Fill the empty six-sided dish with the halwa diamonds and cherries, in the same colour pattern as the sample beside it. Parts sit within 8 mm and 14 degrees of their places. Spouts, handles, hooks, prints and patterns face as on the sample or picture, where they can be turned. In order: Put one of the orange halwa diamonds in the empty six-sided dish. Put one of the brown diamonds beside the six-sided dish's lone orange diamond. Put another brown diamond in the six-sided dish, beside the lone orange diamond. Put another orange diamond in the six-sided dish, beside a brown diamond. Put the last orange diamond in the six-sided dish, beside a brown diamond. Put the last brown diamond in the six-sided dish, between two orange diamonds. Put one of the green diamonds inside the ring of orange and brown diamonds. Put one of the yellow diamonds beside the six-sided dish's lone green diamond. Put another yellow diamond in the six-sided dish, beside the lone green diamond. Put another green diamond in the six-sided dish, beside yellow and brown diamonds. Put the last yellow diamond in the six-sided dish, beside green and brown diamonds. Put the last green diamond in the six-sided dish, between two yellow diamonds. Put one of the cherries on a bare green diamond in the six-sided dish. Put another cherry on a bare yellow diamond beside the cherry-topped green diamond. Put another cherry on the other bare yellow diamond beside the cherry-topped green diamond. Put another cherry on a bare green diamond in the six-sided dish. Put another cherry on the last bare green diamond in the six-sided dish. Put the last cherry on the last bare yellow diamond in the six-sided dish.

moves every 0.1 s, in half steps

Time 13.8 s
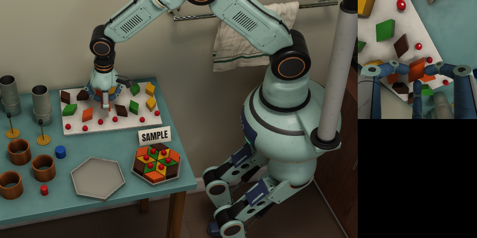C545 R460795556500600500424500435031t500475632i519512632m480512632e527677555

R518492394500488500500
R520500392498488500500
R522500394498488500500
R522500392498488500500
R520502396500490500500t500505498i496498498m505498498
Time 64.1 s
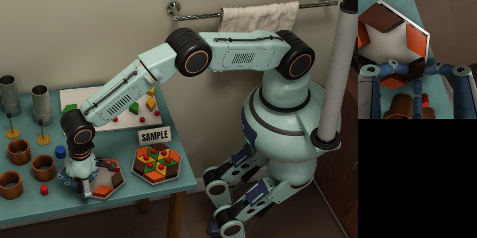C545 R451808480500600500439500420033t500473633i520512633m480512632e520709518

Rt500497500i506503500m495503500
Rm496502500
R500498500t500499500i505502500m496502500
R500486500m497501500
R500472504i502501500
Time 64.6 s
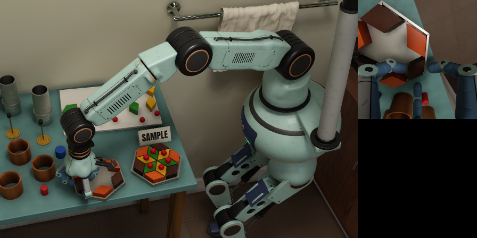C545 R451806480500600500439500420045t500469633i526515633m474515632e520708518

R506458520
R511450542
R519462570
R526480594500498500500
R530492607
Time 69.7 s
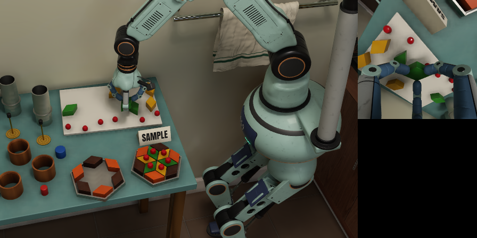C545 R477794555500600501413500451032t500475632i520511633m478512633e536668555

R486500394498532500500m507496496
R484500394498532500500
R484500394498532500500
R486500396498532500500
R486500394498534500500
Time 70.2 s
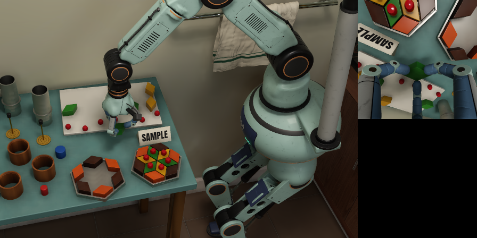C545 R473794526500600500402500480032t500475632i520511633m478512633e534672542

R486500398500532500500
R486502400500532500500
R486508406498532500500
R489518420498528500500
R491524442498522502500
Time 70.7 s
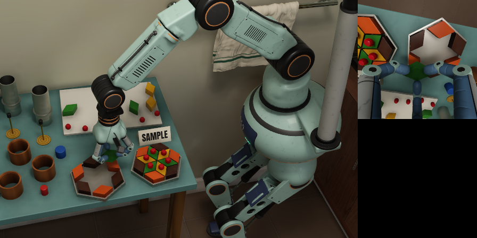C545 R469796500501600501400501509032t500475632i520511633m478512633e531680529

R495526466498514502500t500502499m506497497
R498524484t500501499i496500498m505497497
R500514496500502500500
hold
Ri497500499
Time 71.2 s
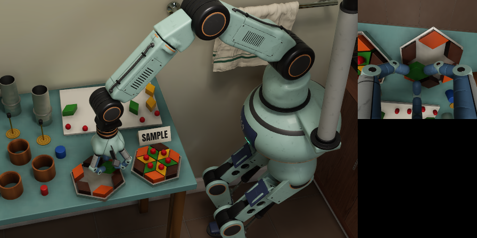C545 R469801495500600500401500516032t500475632i520511632m478511633e529684526

hold
hold
R500504500498498500500
R500510500
R500514502500498500500
R500516500
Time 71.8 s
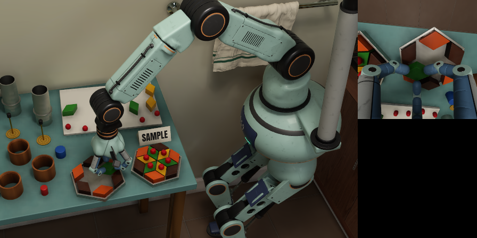C545 R469802495500600500401500515032t500475632i520511632m478512633e528685526

R500518500500498500500
R500520500
R500518500
R500514500
hold
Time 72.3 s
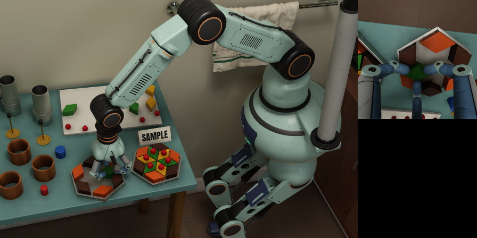C545 R469807495500600500401500514032t500475632i520511632m478512633e527688525

hold
hold
Rt500501500i499500499m503498498
Rt500501500i499500500m501500500
Rt500498500i502501500m498501500
Rt500495500i504502500m496502500
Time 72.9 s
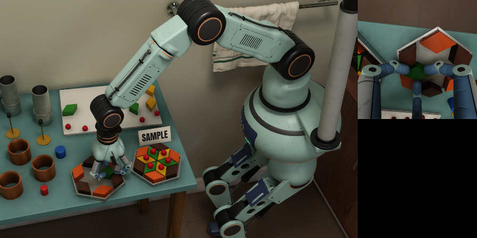C545 R469807495500600500401500514032t500475632i520511632m478512633e527688525

Rt500496500i505503500m496502500
Ri504503500m498502500
Rt500498500i504503500m498502500
R500488500
R500472504
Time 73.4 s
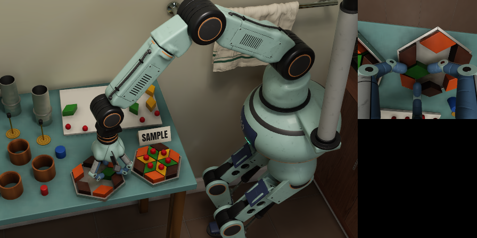C545 R469806495500600500401500514044t500470632i526515632m474515633e527687526

R500460522500504500500
R499454546500508500500
R497466576500514500500
R496482596502516500500
R496494606502518500500
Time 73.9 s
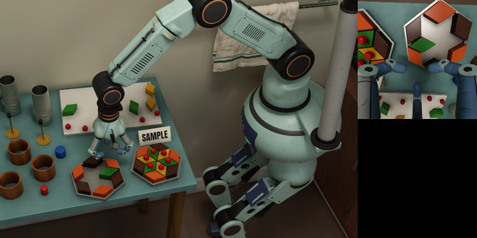C545 R468797510500600500403500523045t500469632i527515633m473515633e530679534

R496498610500518500500
R496500610500518500500
R496500610502518498500
R496500608502518498500
R496500610500520500500
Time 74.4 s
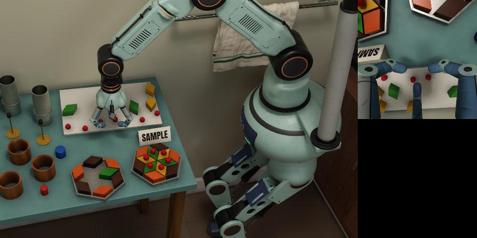C545 R467797540500600500408500539045t500469632i527515633m473515633e530675548

R496500610500520500500
R496500610502518500500
R496500608502518500500
R496500606502518500500
R496506602502518500500
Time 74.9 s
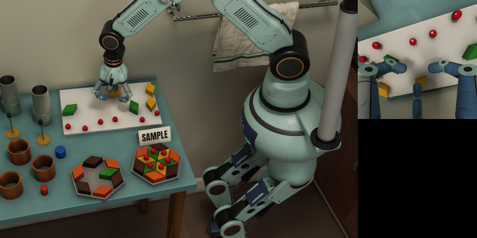C545 R466797570500600500417500555045t500469632i527515633m473515633e529675562

R496512594502518500500
R497524572500516500500
R497534548500512500500
R500534526502508500500
R500526508
